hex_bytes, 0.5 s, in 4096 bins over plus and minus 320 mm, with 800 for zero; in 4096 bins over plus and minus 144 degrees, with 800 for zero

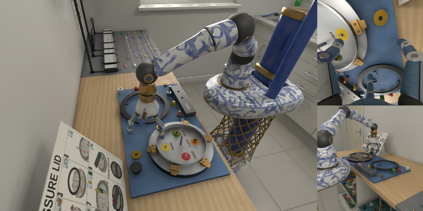R -31 544 504, 0 100 -2, -78 1 63, 135, tips 0 -75 147, 65 38 147, -65 38 147. Base. Camera 639, 2 64 76, 100 -3 0

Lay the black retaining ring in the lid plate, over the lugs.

5A0A608427FD7FE7400008007BC7DE83A8227DE7C58237DE800800800
